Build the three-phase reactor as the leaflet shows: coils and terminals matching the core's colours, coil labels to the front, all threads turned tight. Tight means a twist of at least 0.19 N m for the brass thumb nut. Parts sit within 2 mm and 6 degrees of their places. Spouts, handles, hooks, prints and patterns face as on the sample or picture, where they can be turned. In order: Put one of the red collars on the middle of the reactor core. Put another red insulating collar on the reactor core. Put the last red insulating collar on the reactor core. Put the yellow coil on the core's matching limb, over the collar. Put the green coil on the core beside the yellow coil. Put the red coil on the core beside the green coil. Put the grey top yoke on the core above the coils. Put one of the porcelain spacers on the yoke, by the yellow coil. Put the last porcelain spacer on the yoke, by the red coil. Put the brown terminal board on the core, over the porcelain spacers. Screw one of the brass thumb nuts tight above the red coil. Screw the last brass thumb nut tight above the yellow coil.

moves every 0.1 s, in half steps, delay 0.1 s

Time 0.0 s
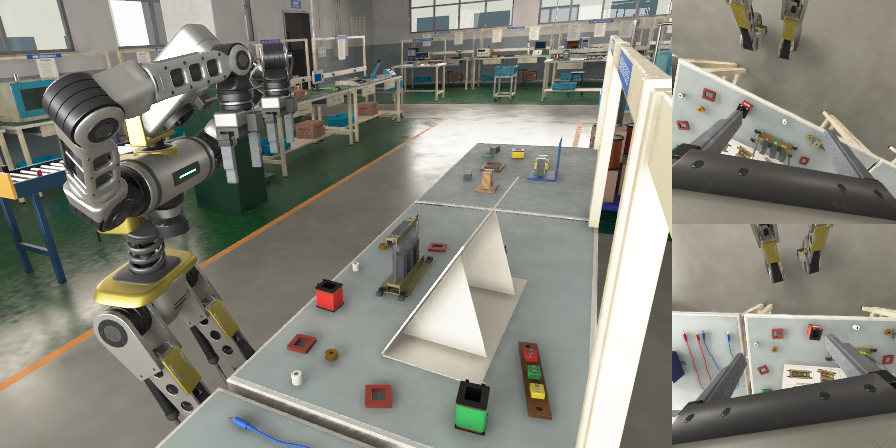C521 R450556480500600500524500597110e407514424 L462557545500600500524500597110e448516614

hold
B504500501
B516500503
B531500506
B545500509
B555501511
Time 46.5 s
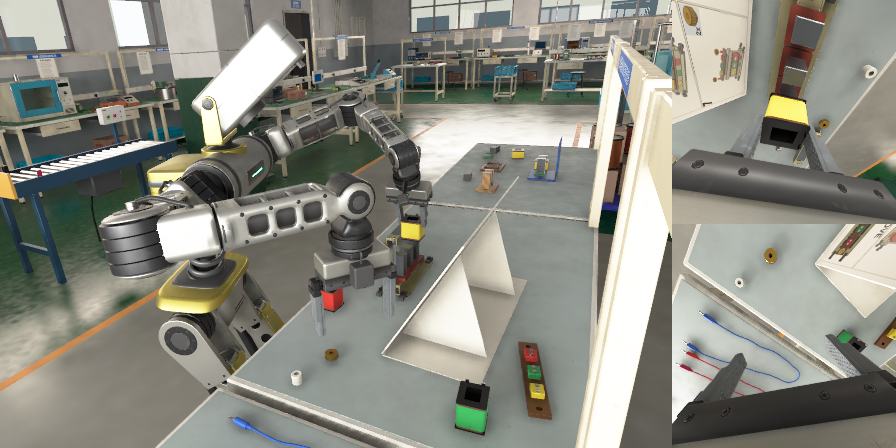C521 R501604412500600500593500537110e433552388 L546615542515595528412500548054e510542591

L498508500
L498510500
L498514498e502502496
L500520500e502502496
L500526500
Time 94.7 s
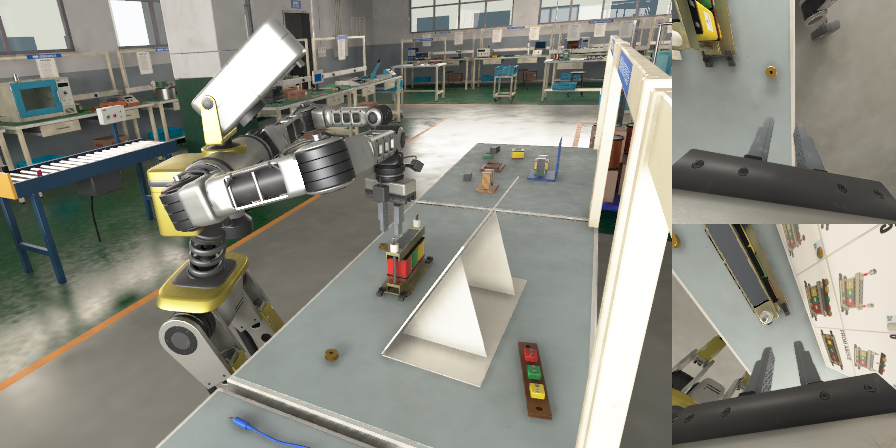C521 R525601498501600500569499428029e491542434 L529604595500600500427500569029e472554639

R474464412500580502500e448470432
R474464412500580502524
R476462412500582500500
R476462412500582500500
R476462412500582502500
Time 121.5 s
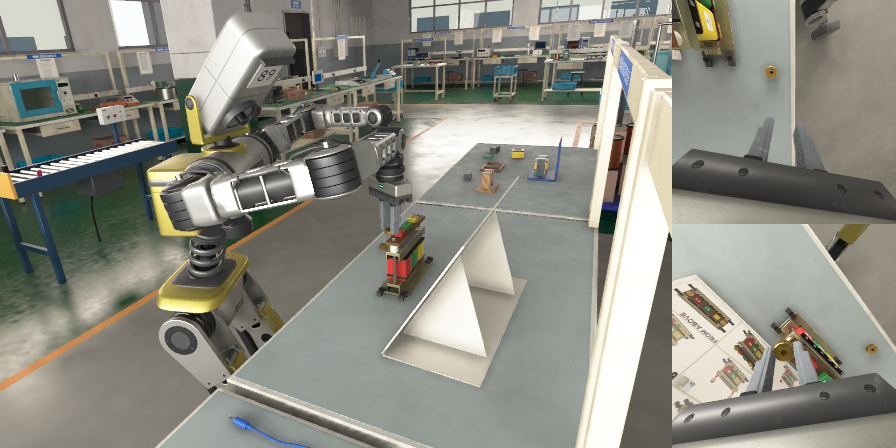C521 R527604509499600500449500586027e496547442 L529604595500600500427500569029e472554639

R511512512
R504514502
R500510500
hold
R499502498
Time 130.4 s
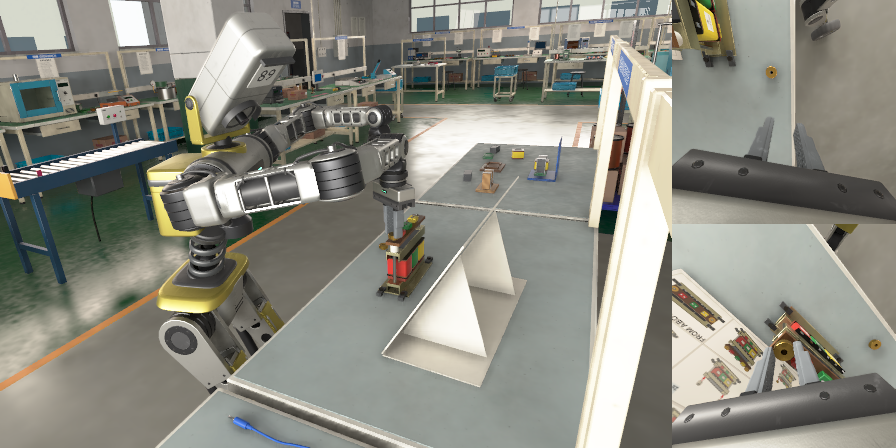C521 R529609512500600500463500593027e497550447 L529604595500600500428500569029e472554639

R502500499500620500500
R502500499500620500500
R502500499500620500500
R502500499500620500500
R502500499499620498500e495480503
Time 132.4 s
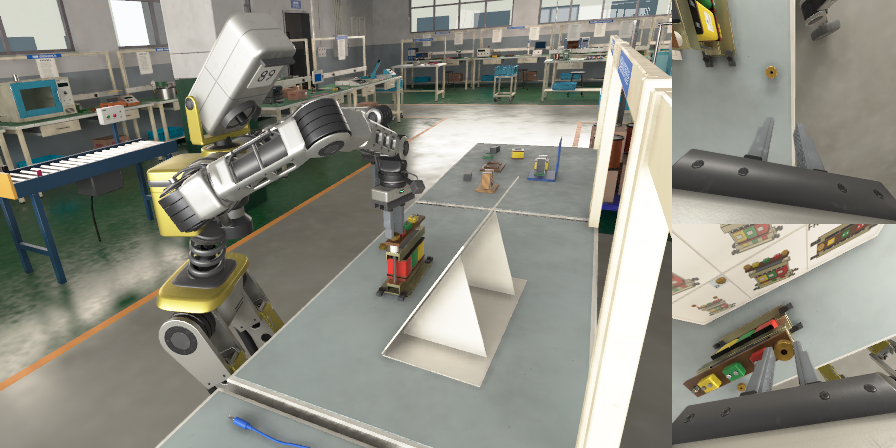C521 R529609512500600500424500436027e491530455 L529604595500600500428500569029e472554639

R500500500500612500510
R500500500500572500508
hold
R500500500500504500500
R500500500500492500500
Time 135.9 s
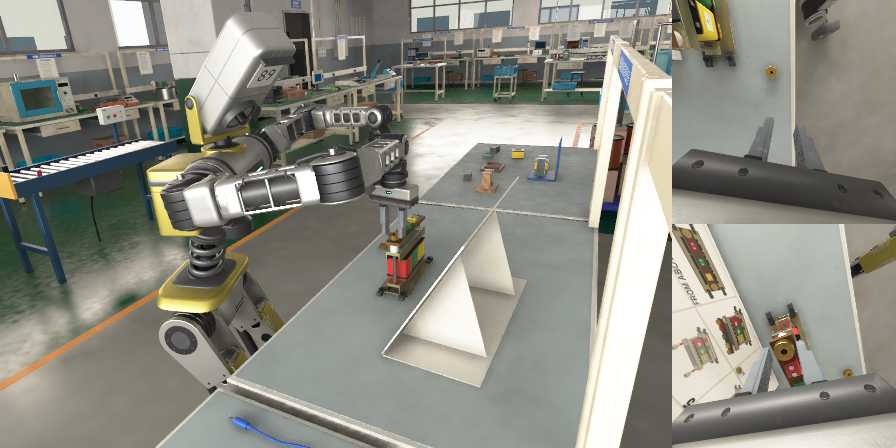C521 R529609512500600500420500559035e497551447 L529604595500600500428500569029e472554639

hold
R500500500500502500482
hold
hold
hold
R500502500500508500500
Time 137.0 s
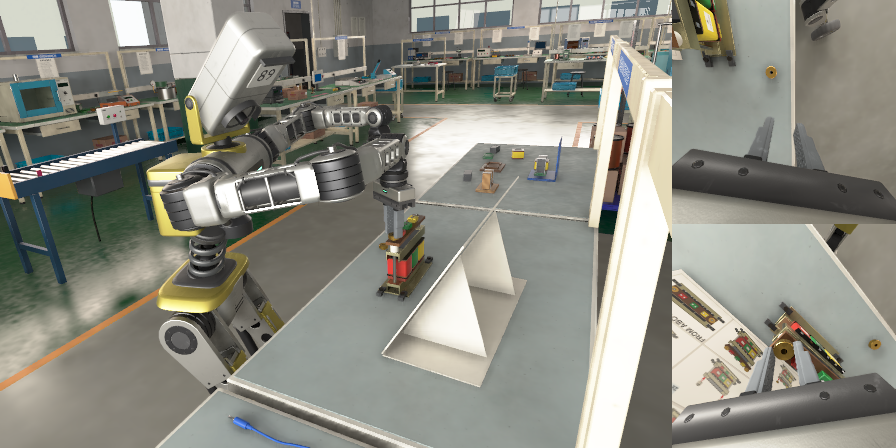C521 R529609512499600500463500593027e497550447 L529604595500600500427500569029e472554639

R502502499499620498500
R502502499500620500500
R502502499500620500500
R502502499500622500500
R502502499500622500500e496482505
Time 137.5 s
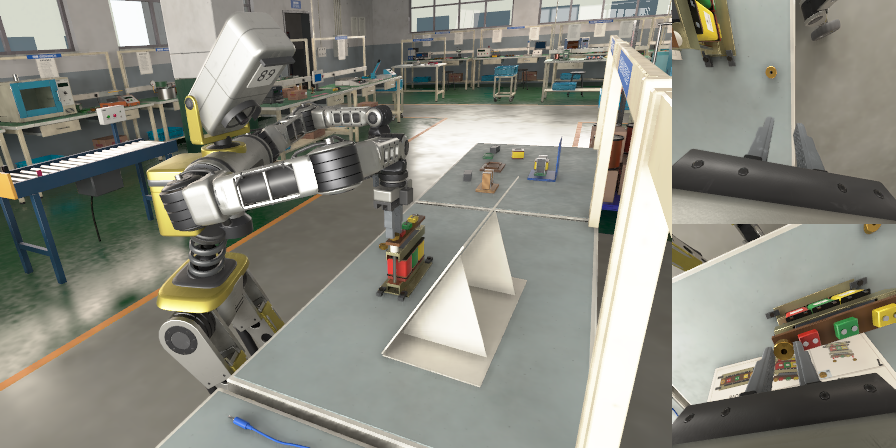C521 R529609512500600500566500575027e497547448 L529604595500600500427500569029e472554639

R502502499498620501500
R501502497498620501500
R501502497498620501500
R501502497500620500500e494474509
R501502497500620500500
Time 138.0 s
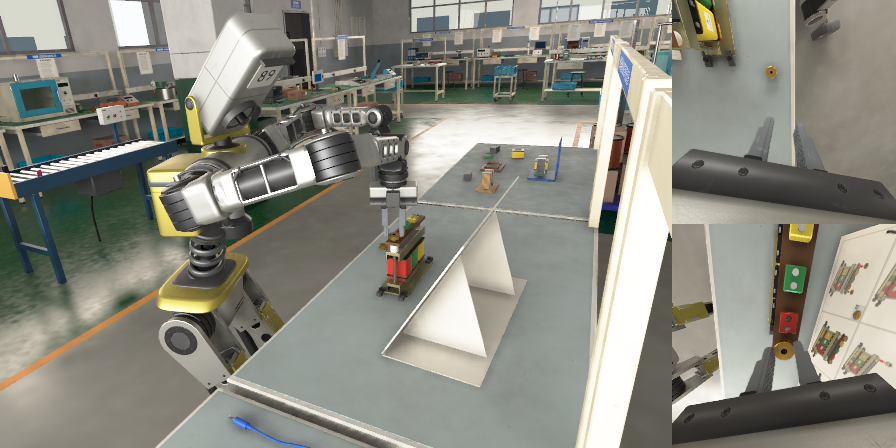C521 R529609512500600500597500475027e496543449 L529604595500600500427500569029e472554639

R501502497498620501500
R499502498498620501500
R499502498498620501500
R499502498500620500500
R499502498500620500500
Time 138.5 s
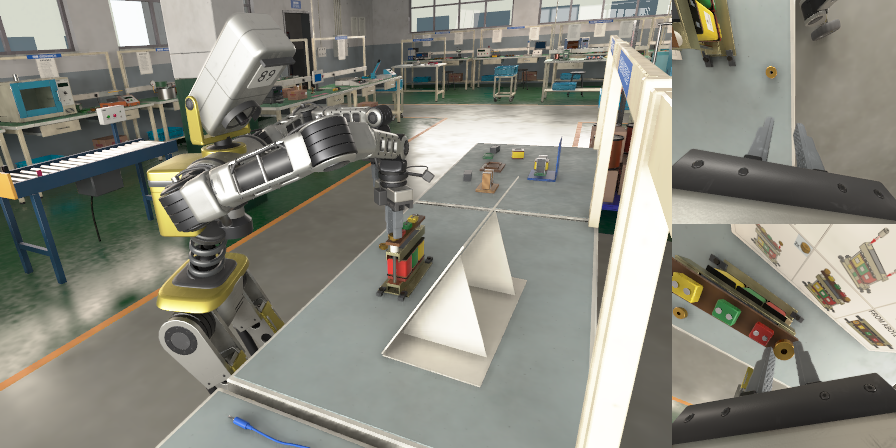C521 R529609512500600500522500402027e494537451 L529604595500600500428500569029e472554639

R499502498500620500500
R500502500500620500500
R500502500500620500500e488472522
R500502500500620500500
R500502500500620500500
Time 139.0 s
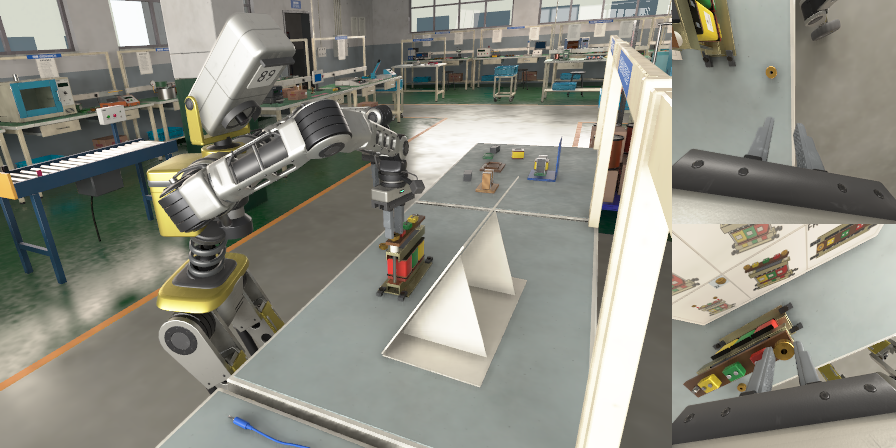C521 R529609512500600500423500436027e491530455 L529604595500600500428500569029e472554639

R500502500500612500510
R500502500500572500507
R500500500500528500500
hold
R500498500500492500500
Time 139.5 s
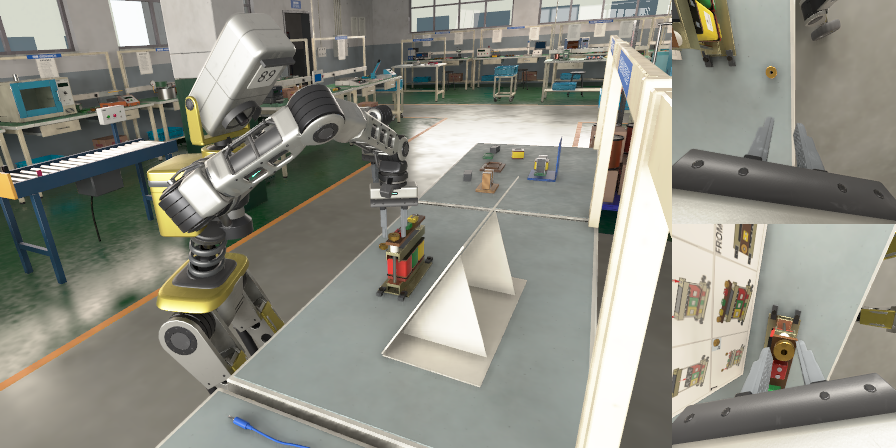C521 R529609512500600500400500507034e489526459 L529604595500600500427500569029e472554639

R500500500500450500500
R500500500500406500500
R500500500500384500500
R500500500500380500500
R500500500500380500500
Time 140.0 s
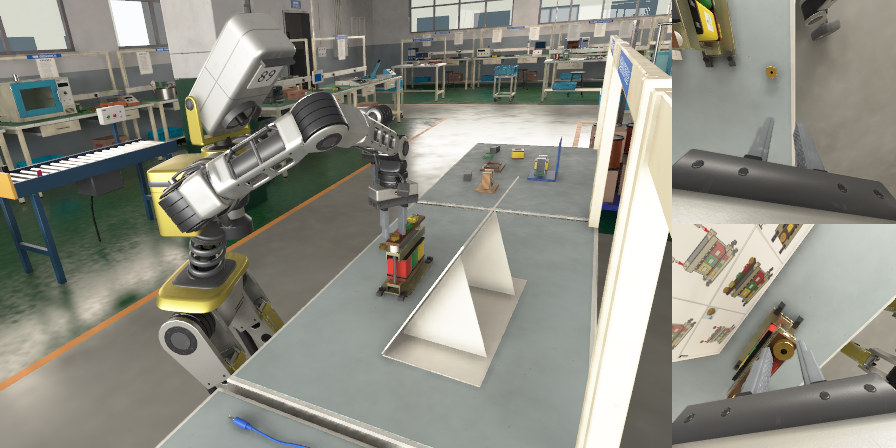C521 R529609512500600500412500452034e491529456 L529604595500600500428500569029e472554639

R500500500500380500500
R500500500500380500500e508520490
R500500500500380500500
R500500500500380500500
R502500499500380500500
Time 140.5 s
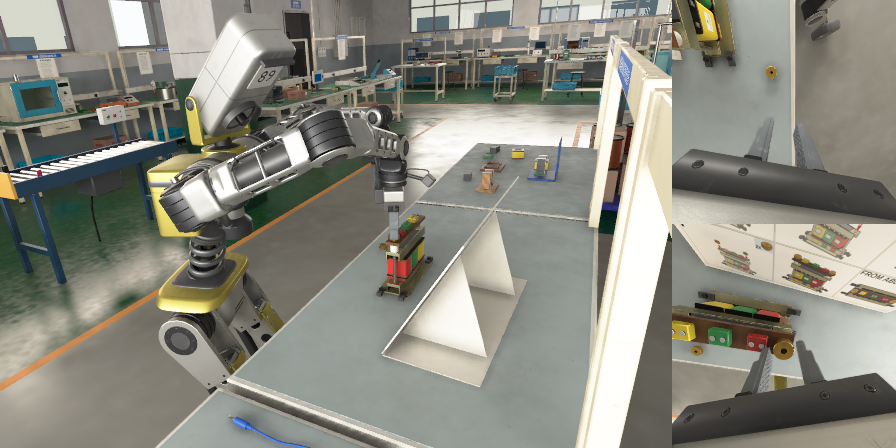C521 R529609512500600500502500400034e493536452 L529604595500600500427500569029e472555639

R500500500500380500500
R500500500500380500500
R500500500500380500500
R500502500500380500500e504514495
R500500500500380500500
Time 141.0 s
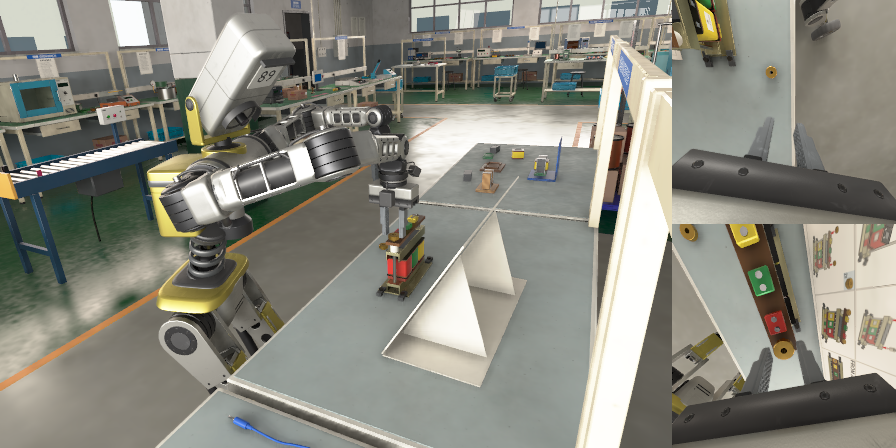C521 R529609512500600500590500457034e495542449 L529604595500600500427500569029e472555639

R500500500500380500500
R500500500500380500500
R500500500500380500500
R500500500500380500500
R500500500500380500500e503508501
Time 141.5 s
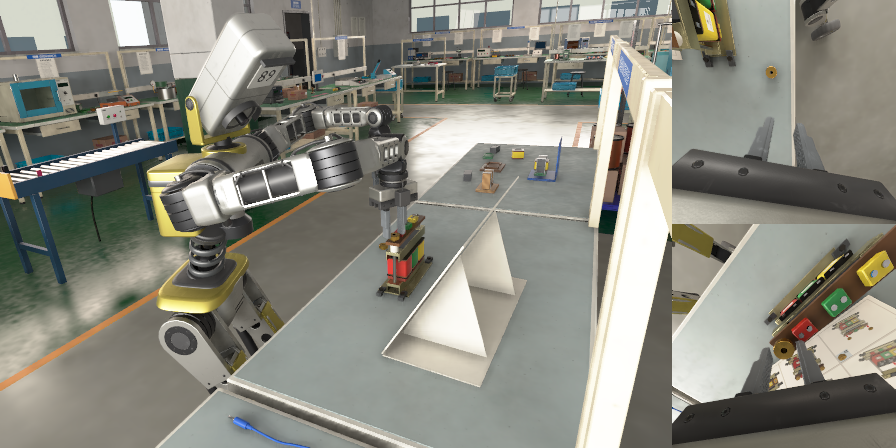C521 R529609512500600500580500560034e496546448 L529604595500600500428500569029e472554639

R500500500500380500500
R500500500500380500500
R500500500500380500500
R500500500500380500500
R500500500500380500500
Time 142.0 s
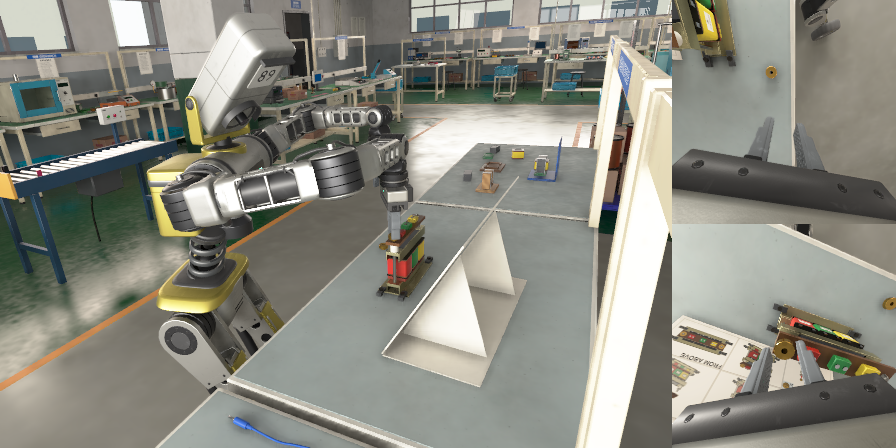C521 R529609512500600500483500598034e497550447 L529604595500600500428500569029e472554639

R500500500500388500500
R500500500500428500500
R500500500
hold
R500500500500500500500
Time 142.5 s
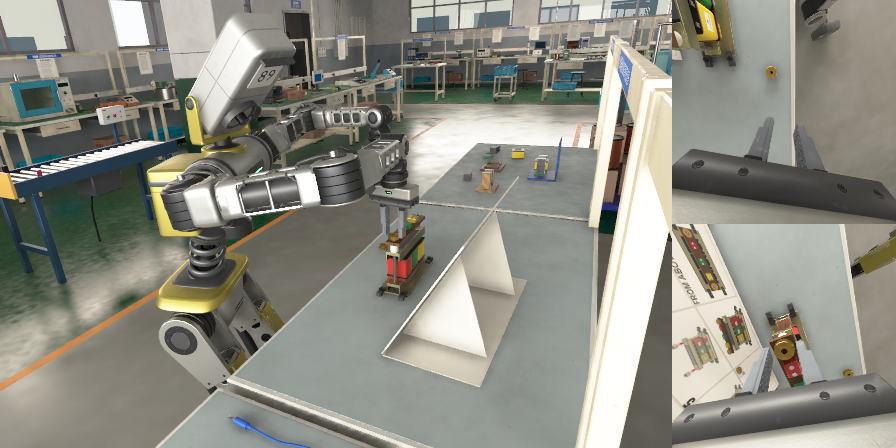C521 R529609512500600500420500560034e497552447 L529604595500600500427500569029e472554639

hold
hold
hold
R500502500500500500482
hold
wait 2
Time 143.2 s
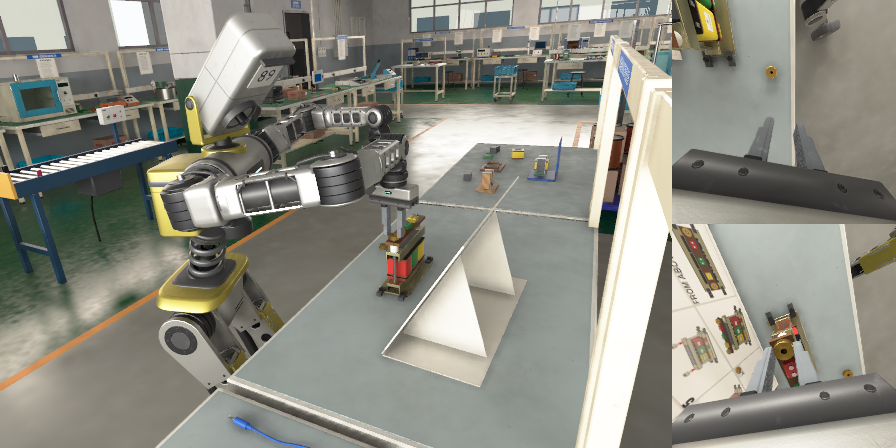C521 R529609512500600500419500559027e497552447 L529604595500600500427500569029e472554639

R500500500499508498500
R500500500497548499500
R500500500500592500500e499484506
R500500500500616500500
R502500499500620500500
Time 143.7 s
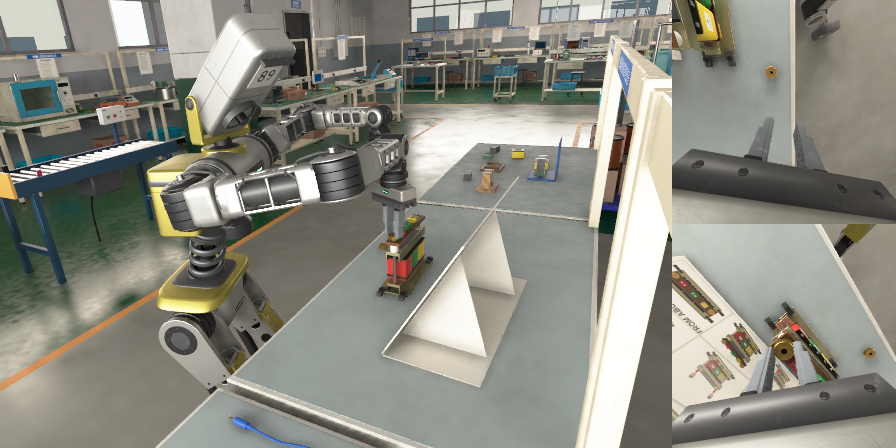C521 R529609512500600500453500588027e497551447 L529604595500600500427500569029e472554639

R502500499500620500500
R502500499500620500500
R502500499500620500500
R502500499499620498500
R502500499499622498500e496480505
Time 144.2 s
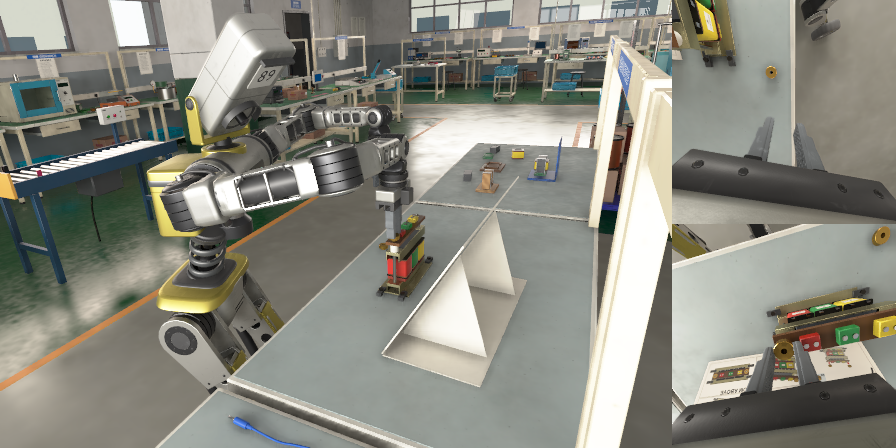C521 R529609512500600500557500582027e497548448 L529604595500600500427500569029e472554639

R502500499500622500500
R502500499500620500500
R502500499500620500500
R502500499499620498500e496478508
R502500499499620498500
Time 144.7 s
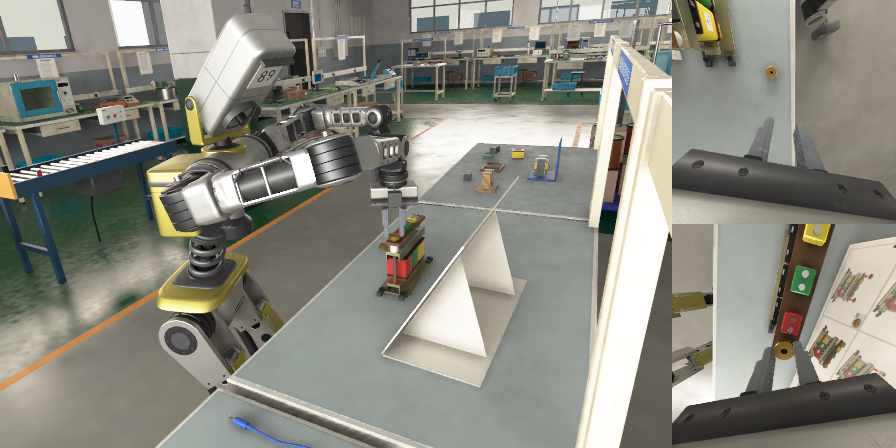C521 R529609512500600500599500486027e496544448 L529604595500600500428500569029e472554639

R502500499500620500500
R502500499500620500500
R500500500500620500500e492474510
R500500500500620500500
R500500500500620500500
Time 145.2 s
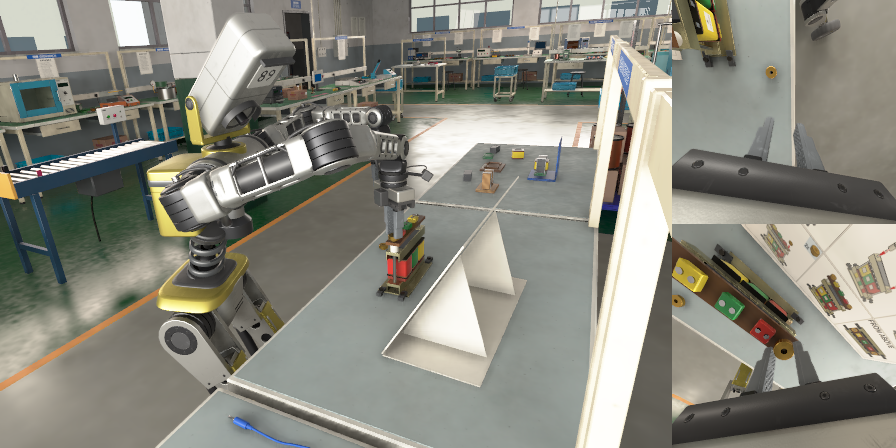C521 R529609512500600500533500406027e494538450 L529604595500600500428500569029e472554639

R500500500500620500500
R500500500500620500500
R500500500500620500500
R500500500500620500500
R500502500500620500500e488472522
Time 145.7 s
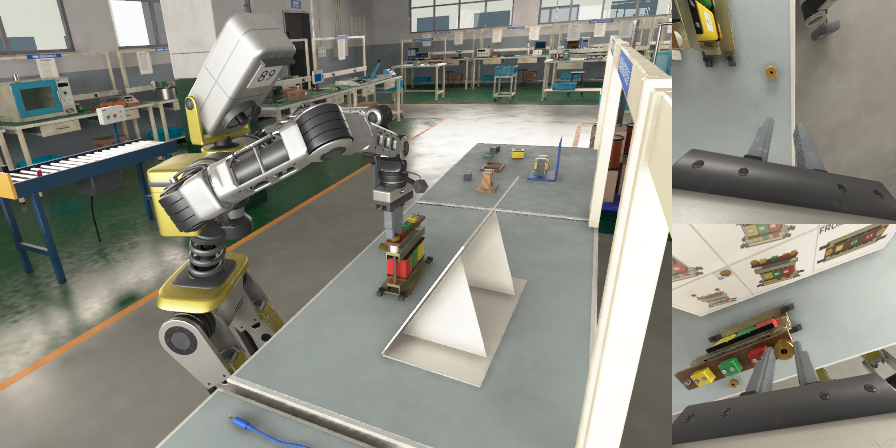C521 R529609512500600500431500428027e492533453 L529604595500600500427500569029e472554639

R500502500500620500500
R500500500500612500510
R500500500500572500508
R500500500500528500500
hold
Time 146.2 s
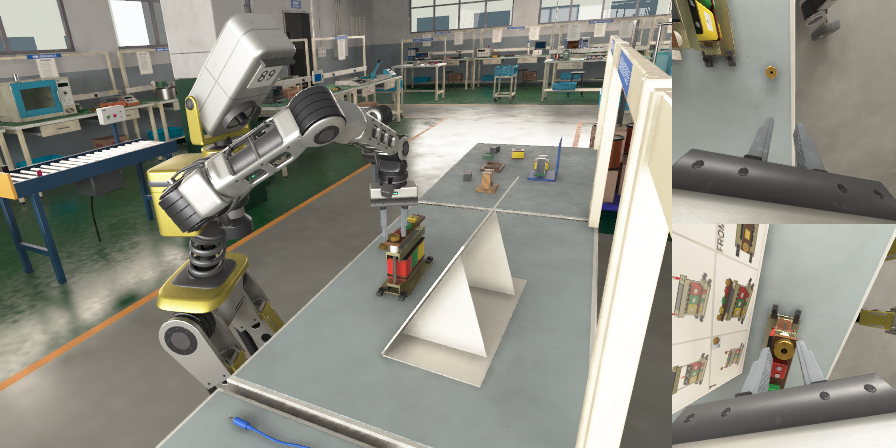C521 R529609512500600500400500506035e489526458 L529604595500600500427500569029e472554639

R500500500500492500500
R500500500500452500500
R500500500500412500500
R500500500500390500500
R502500499500386500500
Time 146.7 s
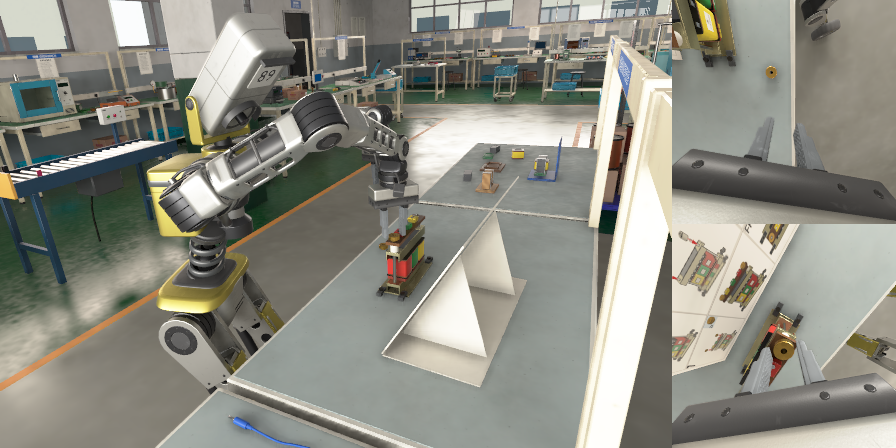C521 R529609512500600500406500465035e491528456 L529604595500600500428500569029e472554639

R500500500500386500500
R500500500500388500500
R500500500500386500500
R500500500500386500500e506518491
R500500500500386500500
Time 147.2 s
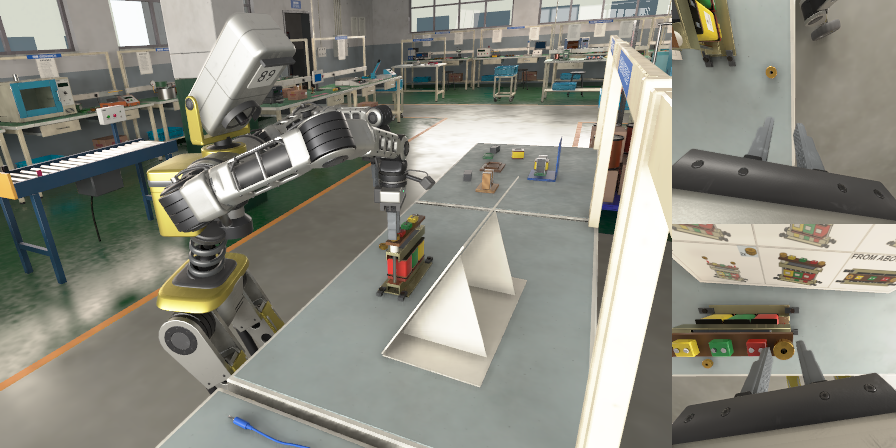C521 R529609512500600500484500401035e493535452 L529604595500600500427500569029e472554639

R500500500500386500500
R500500500500386500500
R500500500500388500500
R500500500500388500500
R500500500500386500500
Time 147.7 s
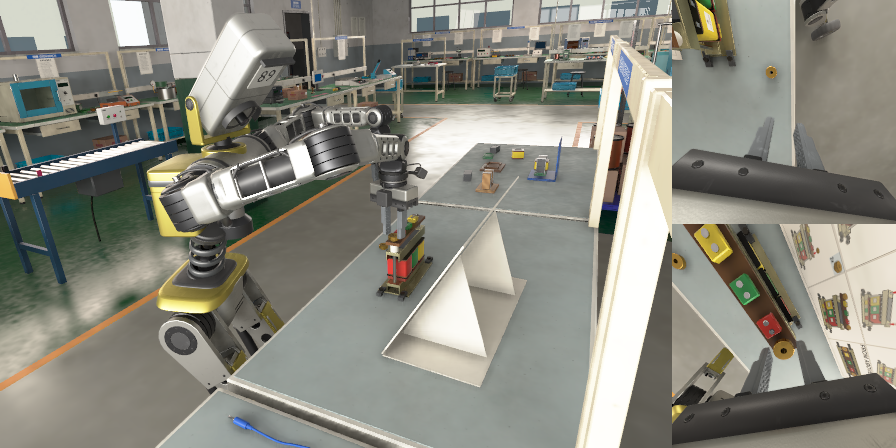C521 R529609512500600500576500436035e495541450 L529604595500600500427500569029e472554639

R500500500500386500500e503514493
R500500500500394500500
R500500500500432500500
R500502500500474500500
R500500500
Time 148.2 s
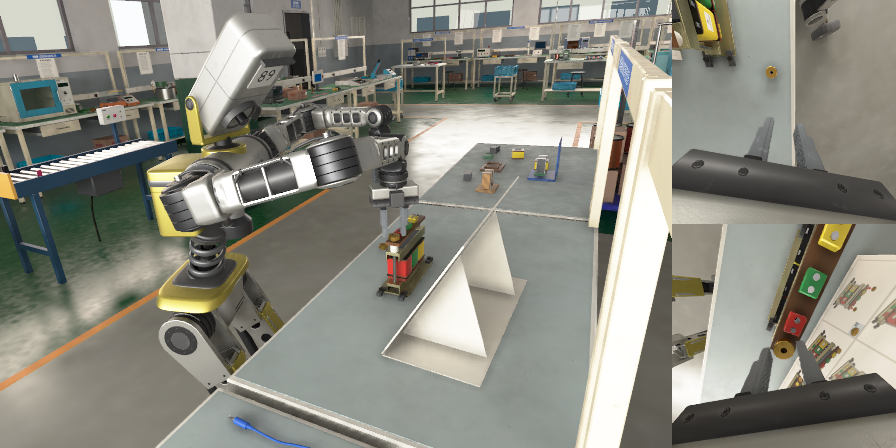C521 R529609512500600500599500512035e496545448 L529604595500600500428500569029e472554639

hold
R500500500
R500506500
R500512500
R500512500
R500510500
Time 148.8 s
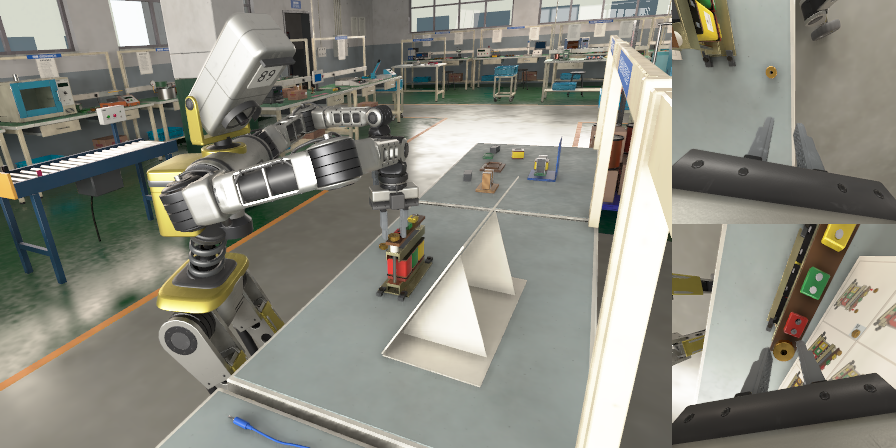C521 R529611512500600500599500512035e496545448 L529604595500600500428500569029e472554639

R500508500
R500504500500502500482
R500500500500504500500
R500500500500512500500
R500500500500542500500
